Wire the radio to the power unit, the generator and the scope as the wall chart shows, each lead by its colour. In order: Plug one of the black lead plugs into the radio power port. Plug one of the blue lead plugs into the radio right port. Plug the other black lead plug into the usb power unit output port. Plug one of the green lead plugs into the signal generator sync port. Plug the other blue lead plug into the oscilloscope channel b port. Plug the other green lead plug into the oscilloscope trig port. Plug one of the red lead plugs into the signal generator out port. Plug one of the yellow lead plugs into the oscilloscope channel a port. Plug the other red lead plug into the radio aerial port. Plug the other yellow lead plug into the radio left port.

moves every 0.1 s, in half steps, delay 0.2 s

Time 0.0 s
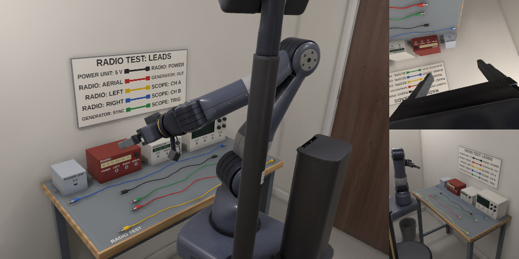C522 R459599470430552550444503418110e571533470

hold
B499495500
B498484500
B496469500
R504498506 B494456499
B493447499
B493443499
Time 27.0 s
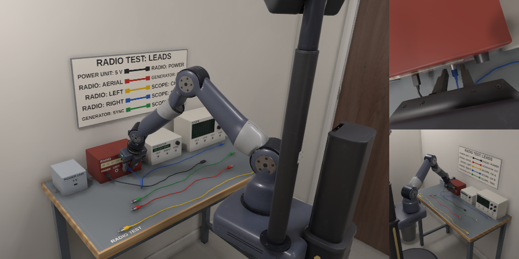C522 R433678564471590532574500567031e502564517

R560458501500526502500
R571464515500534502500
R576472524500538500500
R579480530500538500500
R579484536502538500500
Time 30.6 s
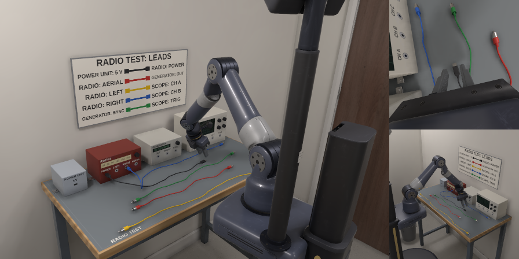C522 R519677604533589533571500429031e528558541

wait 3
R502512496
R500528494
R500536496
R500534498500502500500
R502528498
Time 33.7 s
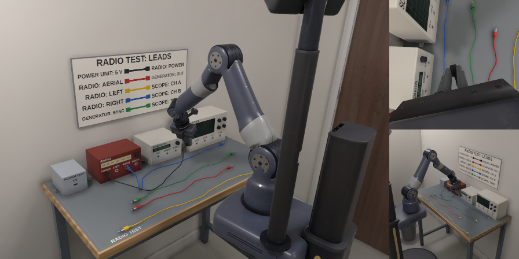C522 R497655588521588542589500455015e528544522

R423458438498474500500
R423468438498476500500
R421472436500474500500
R419478434500474500500
R419484432500474502500
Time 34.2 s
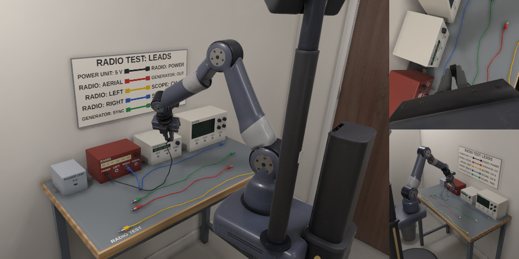C522 R476644572511588546597500478015e527539510

R419490432500476502500
R419492432498476500500
R419496432498474500500
R421500434500474500500
R421502434500474500500
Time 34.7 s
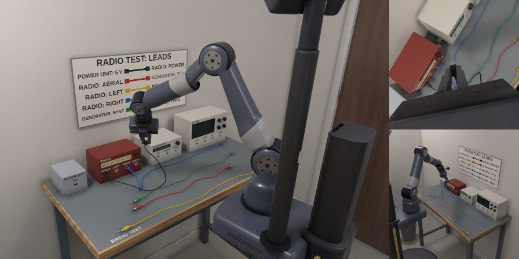C522 R453641553500588547600500502015e520541501

R417506432500474502500
R419510434500474502500
R417516434500474500500
R417522438500474500500
R417530442498474502500
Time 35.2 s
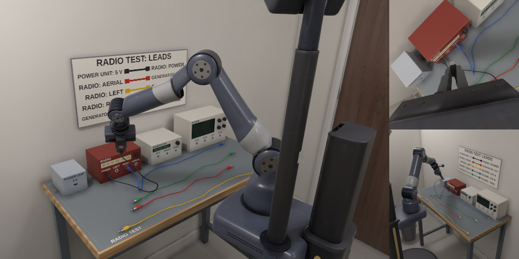C522 R430643535488588546597499526015e510546495

R420540446498474502500
R420550452500474500500
R425560464500474500500
R432568471500474502500
R440578483500474502500
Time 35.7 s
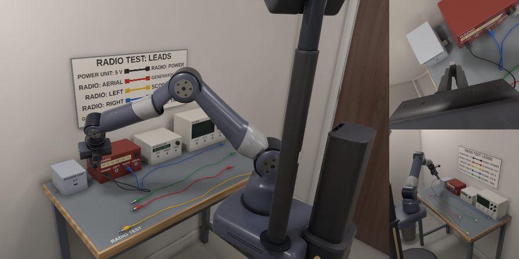C522 R407654520479589541588499548015e496560490

R449582492500476502500
R464570501500480502500
R478550506500486502500
R490530505
R496514504498498500500
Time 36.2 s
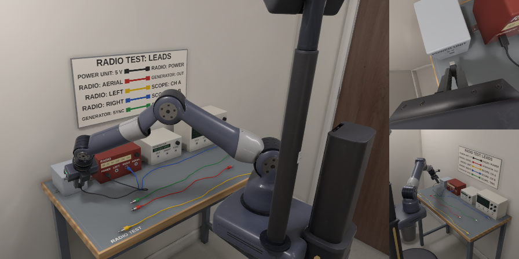C522 R393674517470588536576499565015e485578490

R502506502
hold
hold
hold
hold
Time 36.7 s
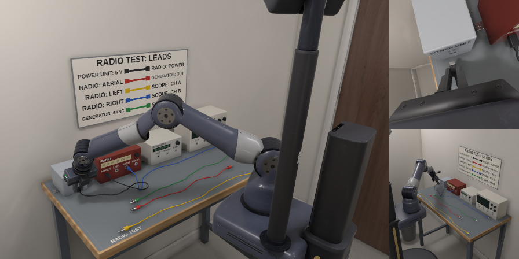C522 R392678518469589535575500567015e483582491

hold
R504496502
hold
hold
hold
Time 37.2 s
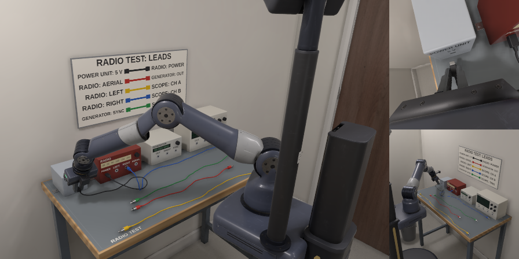C522 R392677518469589535575500567015e483582491

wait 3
R503498510
R502500520
R498500522
R495498516
R495498510
R495498508
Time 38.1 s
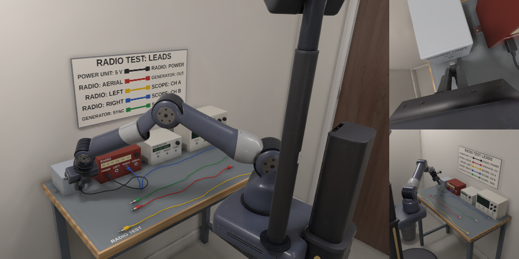C522 R392678521469589535575500567015e483582493

R495498510502500502500
R493498513
R489496517502500502500
R486496521502500504500
R482496523504500506500
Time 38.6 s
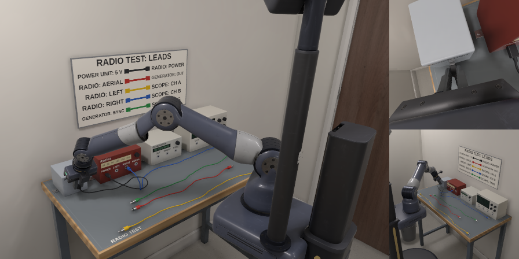C522 R390678523469588535574500567015e482585494

R480496526
R484496521
hold
hold
R491496513504500506500
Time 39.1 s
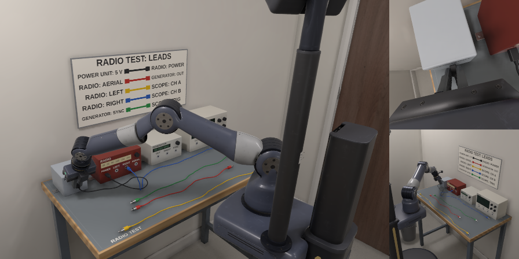C522 R389678525470589535574499567015e482588494

R498496504502500504500
R502496500
R504496500500500502500
R504496500
hold
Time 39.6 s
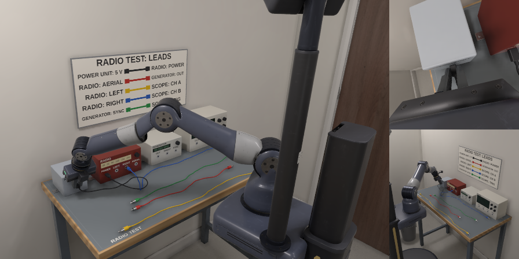C522 R389678525469588535574500567015e482586494

hold
R504496500500500500516
hold
R504498500
hold
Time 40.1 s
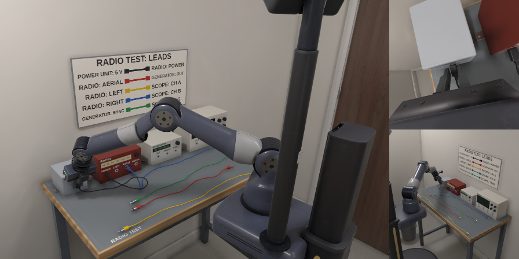C522 R389678524469589535574500567024e482586494

R506494498
R515480489500498500500
R525468482500490500500
R531466482500478500500
R537468481500470500500
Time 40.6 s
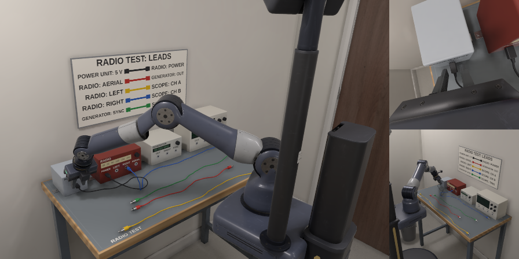C522 R391675523468589534573500568031e483583494

R541472483500466500500
R543476487500464498500
R545480488500462498500
R549482490500462498500
R552486494500464498500
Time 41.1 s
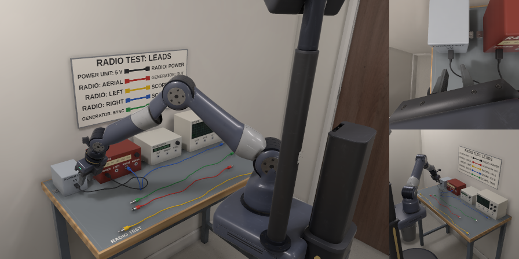C522 R401668518460589523550499587031e491567494

R552490494498464498500
R552494496498462498500
R552496498500462498500
R552496500500462500500
R552498500500462500500
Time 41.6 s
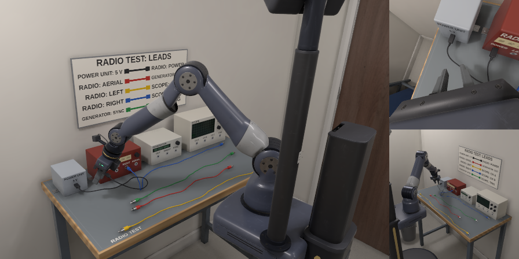C522 R414666516456589508517500599031e501556497

R554502500502464498500
R554504498502464498500
R554508498500462498500
R552510498500462498500
R552512498500462498500
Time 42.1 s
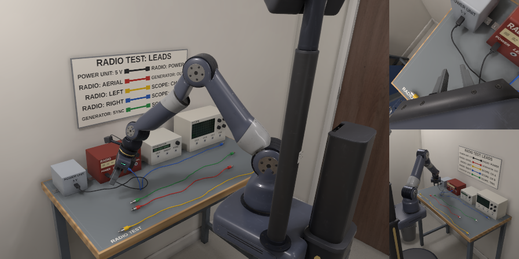C522 R428666516456590493483500599031e507550502

R552516498502462498500
R550520498502462498500
R548522496500462498500
R544526497500464500500
R540528497502468500500
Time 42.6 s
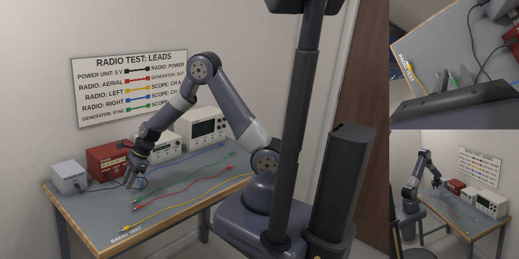C522 R441671515463590479450500587031e510549507

R530522498502474500500
R518514499500482500500
R512508499500490498500
R506504500
R504500500500498500500
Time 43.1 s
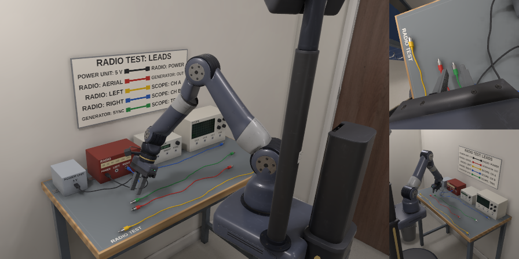C522 R449676515469590471432500573031e509552511

hold
R502498500
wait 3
R502500500
hold
hold
R500498500
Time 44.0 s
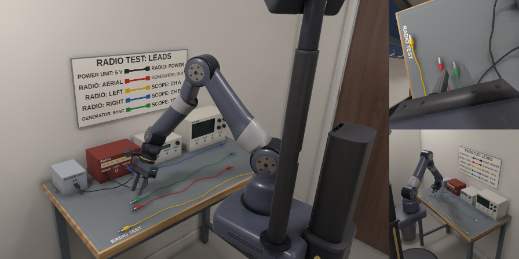C522 R449677514470591470430500571031e509552511

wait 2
R502508498
R500522498
R498534498
R500538500
R502530500
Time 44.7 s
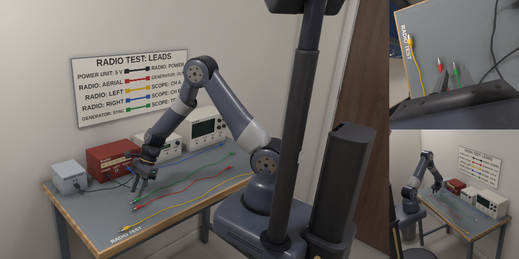C522 R449679514470591470430500571031e507554512

R502522500
R502512500
hold
hold
R502498500500500500476
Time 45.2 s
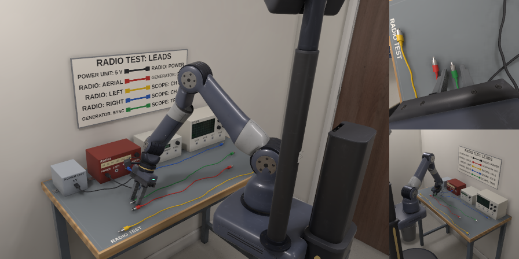C522 R449687514470591470430500571031e503559514

hold
hold
hold
hold
hold
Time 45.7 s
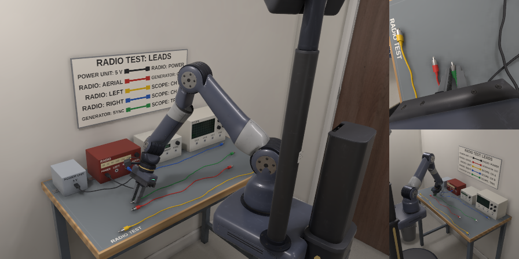C522 R449687514470591470430500571013e503559514

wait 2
R499478512500506502500
R496454526500514502500
R497430540500522500500
R498416550500530500500
R501408560500536500500
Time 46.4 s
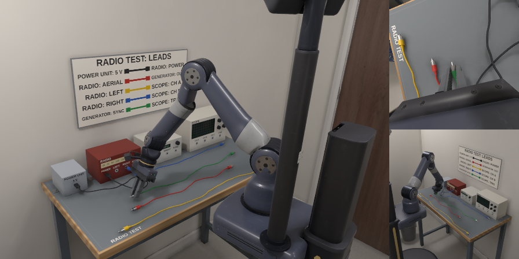C522 R448680518468591473435500576013e506556513

R505412562500536500500
R511414569500536500500
R518422571500536500500
R526428576500536500500
R534434582500536500500
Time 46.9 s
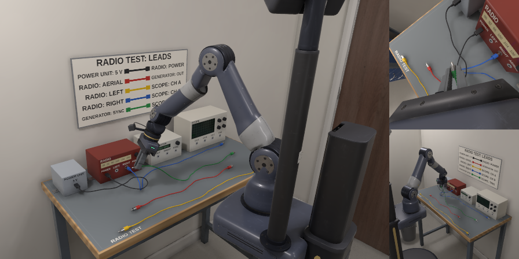C522 R448659533461591483460500592013e521544512

R545446585500536500500
R553456586500536500500
R561468586502536500500
R567480585502538500500
R573492583500538500500
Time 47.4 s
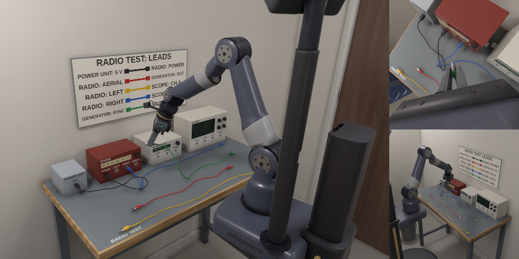C522 R460642557458591498496500600013e533537513

R577504582500536500500
R572516579500534500500
R568528579500536500500
R560544576502536498500
R550560572502536498500
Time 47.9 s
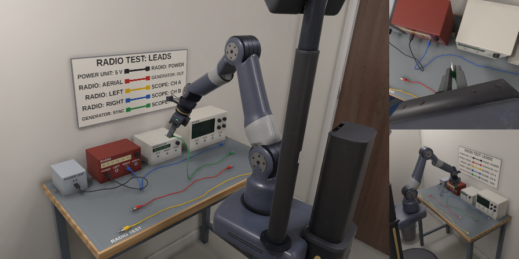C522 R479643579459590512530501595013e541536517

R535574567500536500500
R525584562500538500500
R512588553502536500500
R503586544502532500500
R498572530500526502500
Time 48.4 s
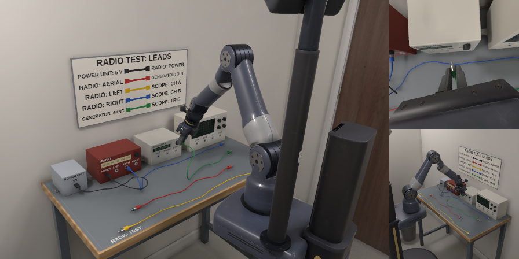C522 R489662598467591525561500579013e539545531

R497550518500518502500
R499528510502510500500
R498516504
R500506500500502500500
hold
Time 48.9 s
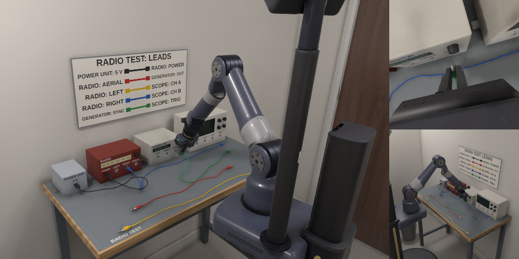C522 R489677605472591532574500567013e533556541

hold
hold
hold
hold
hold
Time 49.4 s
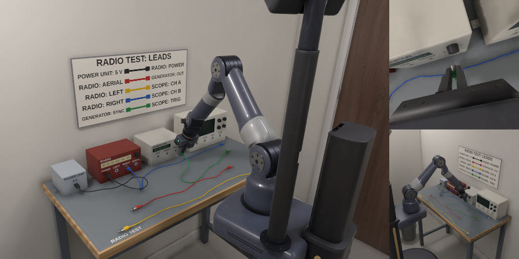C522 R489678605472591532575500567013e532557542

R499500510
R496502520
R494502523
R491500519
R493500511
R493498509
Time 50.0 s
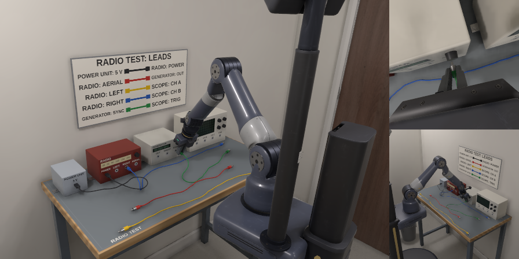C522 R488678608472591531574500567013e532559544

R493498509
R491498511502500502500
R487498515
R482498521504500504500
R480498524506500504500
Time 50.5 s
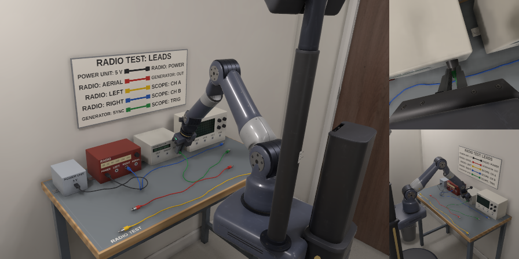C522 R486678610472591531574500567013e531560545

R478498526
R482498521506500506500
hold
hold
R489498513504500504500
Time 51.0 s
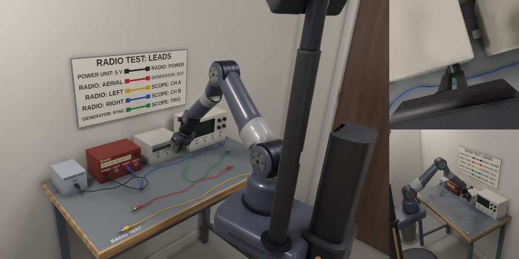C522 R485678612472591531575500567013e530562545

R496498504504500502500
R500498500
R502498498502500502500
R502498498500500500500
hold
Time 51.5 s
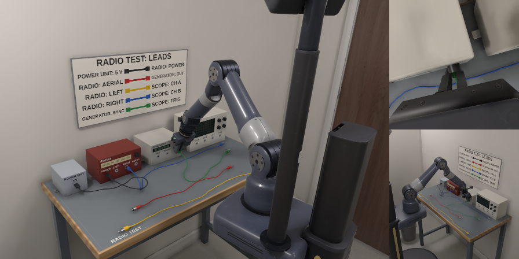C522 R485678612472591532575500567013e530561545

hold
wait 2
R504498496
hold
hold
R504498496500500500518
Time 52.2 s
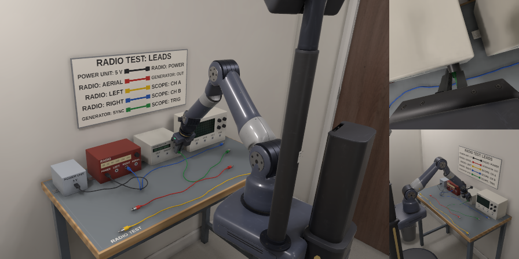C522 R485678612472590532575500567013e530561545

hold
hold
hold
hold
hold
R508490495
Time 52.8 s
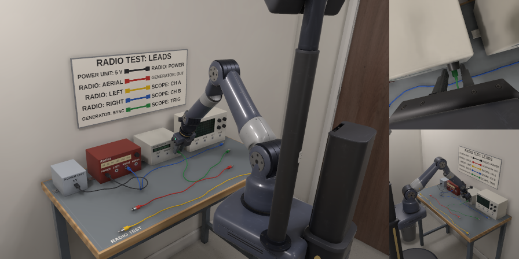C522 R485678611472590532575500567031e530561545

R519474488498504502500
R533462491498512504500
R546458502496524506500
R555464516494532506500
R558470528495536508500
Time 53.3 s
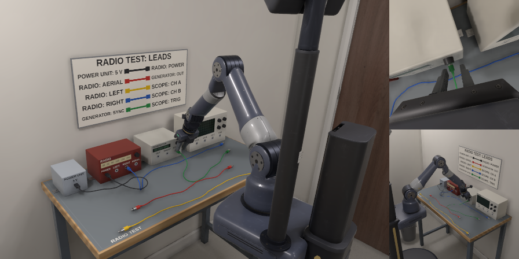C522 R490673610472590533579502562031e533556542

R559478536497534508500
R560482544497536508500
R558488546497536508500
R556492546499536510500
R554494548501536510500
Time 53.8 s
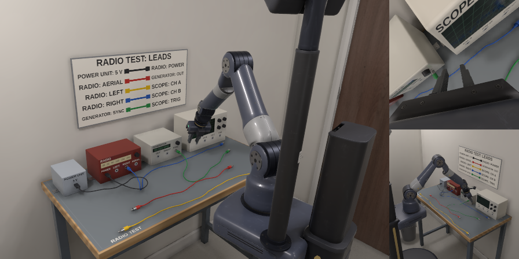C522 R506666619477590537594511533031e542552542

R554496548501534510500
R554498550501536510500
R552500550501536510500
R550500550501536510500
R554502550501536508500
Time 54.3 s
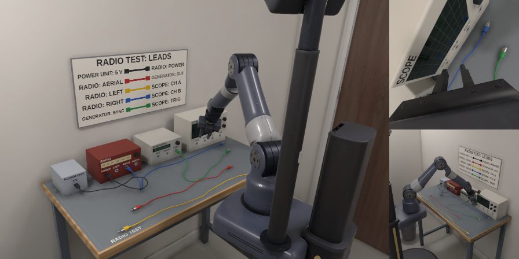C522 R519666631481588543598519503031e548555547

R554504546503534508500
R554506544505534510500
R553510542505536510500
R555512540505536508500
R553518540505536508500
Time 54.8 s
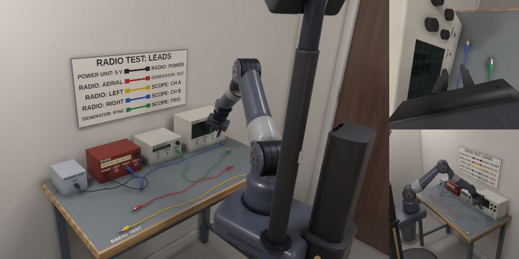C522 R534667646490586550591529469031e552560553

R549522540507534508500
R537522533506528506500
R524518524504520504500
R515514515502514504500
R509508507502508502500
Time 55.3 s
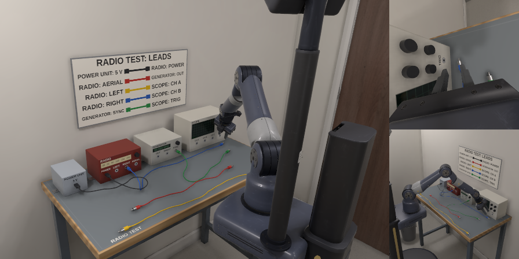C522 R546673656501583555576536445031e556568559

R504502502502504500500
hold
hold
hold
hold
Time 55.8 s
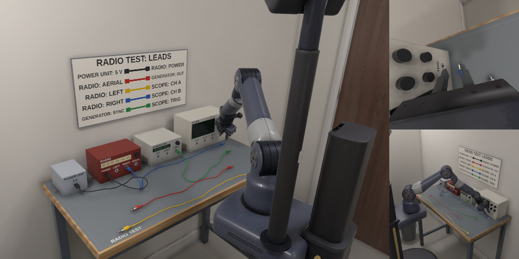C522 R548675658503583556572537442031e556571561

R500498498
R498498498
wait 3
R496512498500500500497
R490526499500502500500
R492536499
R498538498
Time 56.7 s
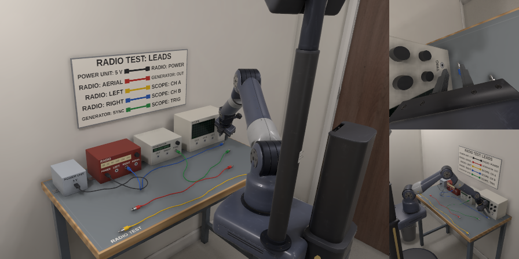C522 R547677658503583556572537441028e555571561

R500532498
R500522496500500500500
R506510494491500491500
R513506489482500479497
R515504487480500473500
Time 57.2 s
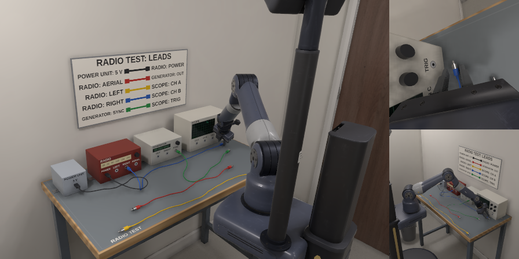C522 R546685658504583556572537441028e554577564

R515504487480502473496
R515504487480502475500
R513504487480500477500
R509502491487500485500
R504500496495500492500
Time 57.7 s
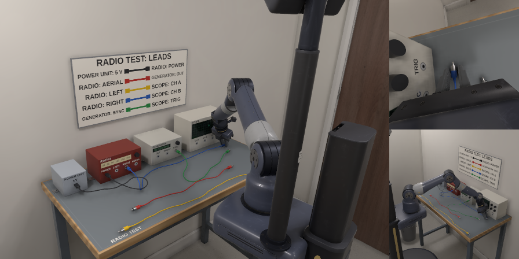C522 R550687654524589539577507436021e550582565

R502498498
hold
hold
R502498498500500500486
hold
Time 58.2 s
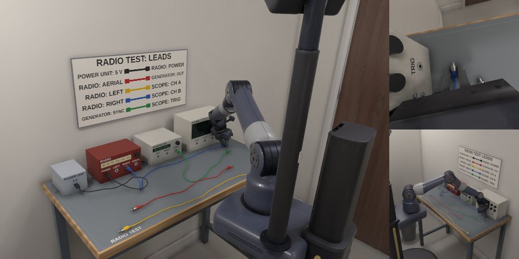C522 R551687654529589535577500436021e549584566

hold
hold
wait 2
R504484494500496500500
R505468488500488500500
R507456483500478500500
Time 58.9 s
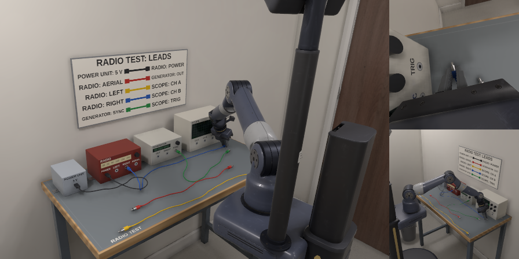C522 R551687654529589535577500437013e549584566

R505452484500470500500
R501452486500466500500
R497452486500466500500
R495452488500466500500
R491450489500464500500
